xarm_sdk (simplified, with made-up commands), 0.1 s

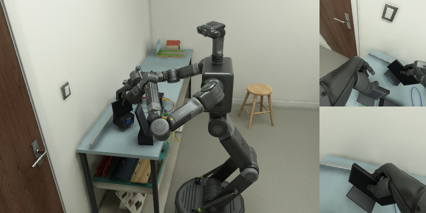R 637 -84 194, 5 26 -96, 95 -31 -3, 5, tips 16 37 124, 22 58 126, 4 56 125, -12 54 122, -27 53 109. L 486 97 331, 22 -66 -72, -76 -58 30, 11, tips 15 -28 125, 15 -65 125, 6 -44 75, -10 -40 66, -21 -39 60. Base. Camera 17 1538 1078, 18 -86 -47, -98 -18 -5
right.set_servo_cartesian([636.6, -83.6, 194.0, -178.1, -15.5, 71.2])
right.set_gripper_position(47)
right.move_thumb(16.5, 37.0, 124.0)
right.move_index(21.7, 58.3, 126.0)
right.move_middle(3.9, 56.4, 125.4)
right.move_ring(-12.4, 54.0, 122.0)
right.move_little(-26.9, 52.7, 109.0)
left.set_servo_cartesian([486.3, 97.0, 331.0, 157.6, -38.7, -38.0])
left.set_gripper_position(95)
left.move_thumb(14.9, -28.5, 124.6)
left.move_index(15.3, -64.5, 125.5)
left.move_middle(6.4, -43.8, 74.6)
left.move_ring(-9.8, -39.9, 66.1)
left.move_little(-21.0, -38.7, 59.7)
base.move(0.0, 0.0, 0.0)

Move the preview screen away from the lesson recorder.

right.set_servo_cartesian([648.1, -81.6, 192.7, -178.4, -15.1, 68.7])
right.set_gripper_position(0)
right.move_thumb(21.8, 80.9, 96.9)
right.move_index(18.9, 31.0, 112.6)
right.move_middle(4.7, 44.3, 119.0)
right.move_ring(-11.5, 47.4, 119.0)
right.move_little(-26.9, 52.0, 108.4)
left.set_servo_cartesian([485.4, 97.3, 331.2, 157.6, -38.7, -38.0])
left.move_thumb(15.1, -28.5, 124.6)
left.move_index(15.2, -65.0, 125.7)
left.move_middle(6.3, -43.7, 75.1)
left.move_ring(-9.9, -40.0, 66.4)
left.move_little(-20.7, -38.6, 59.8)
base.move(-0.1, 0.0, 0.0)
